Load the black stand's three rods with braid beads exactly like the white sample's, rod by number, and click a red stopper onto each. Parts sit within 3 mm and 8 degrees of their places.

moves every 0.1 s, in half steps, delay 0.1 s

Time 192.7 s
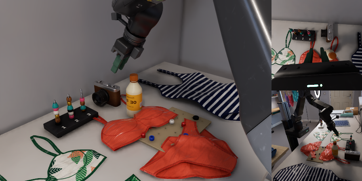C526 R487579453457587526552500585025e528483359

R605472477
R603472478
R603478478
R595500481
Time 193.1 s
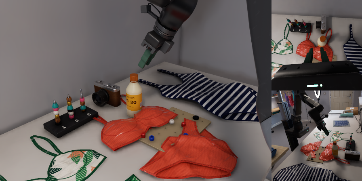C526 R507574449457587526552500585025e540475354

R583526483
R565560486
R548586488
R532602491
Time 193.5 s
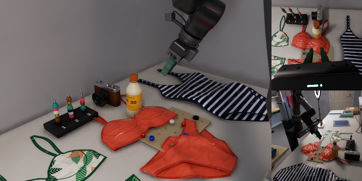C526 R526582445457587526552501585025e548474354

R522606494
R512604495
R509596495
R505580496
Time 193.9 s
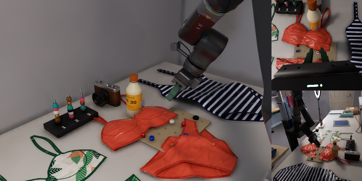C526 R530605445457587525552501585025e549483365

R502562496
R500542497
R500526497
R499510498
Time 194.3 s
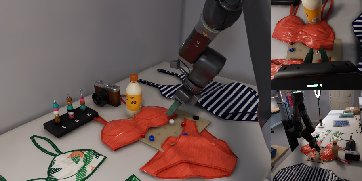C526 R531618444457587525552501585025e549491373

hold
R500498497
hold
R500502497
R499516498
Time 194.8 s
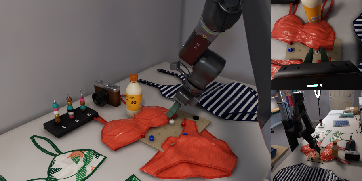C526 R531619444457587526552500585025e549492373

R500532500
R500534500
R500526497
R500514497
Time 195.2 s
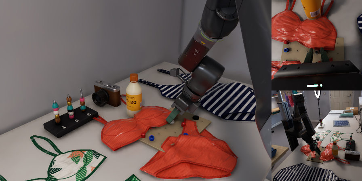C526 R531625445457587525552501585025e549496376

R500508497
hold
hold
R500498497502502499475
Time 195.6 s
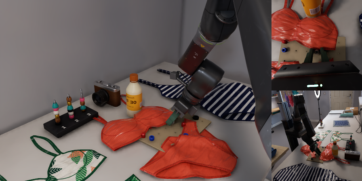C526 R531627445457587526552501585025e549498378

hold
R500498497500500500500
R499498498
hold
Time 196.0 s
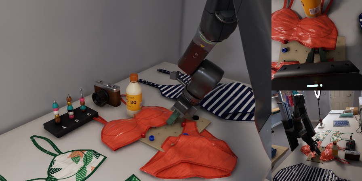C526 R531627445458587526553500585017e549497378

hold
R500498497
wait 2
R500472497
R500442497
R500416497
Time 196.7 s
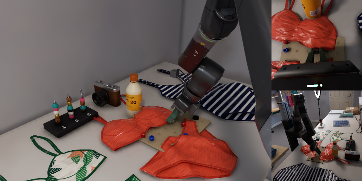C526 R531624445458587526553500585017e549496377

R499402498500498500500
R499394498
R499392498500498500500
R496392498500496500500
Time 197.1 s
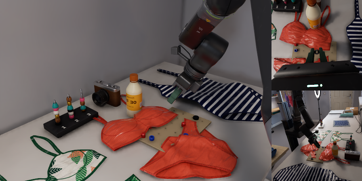C526 R531603444458587526552500585017e549485367

R489396499
R467412505500498500500
R441434509501498502500
R417464512501498502500
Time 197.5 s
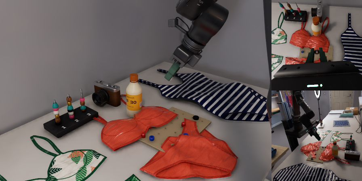C526 R526582446457587525550500586017e549476356

R403488513500498500500
R396504514500496500500
R396510514
R397512516501498502500
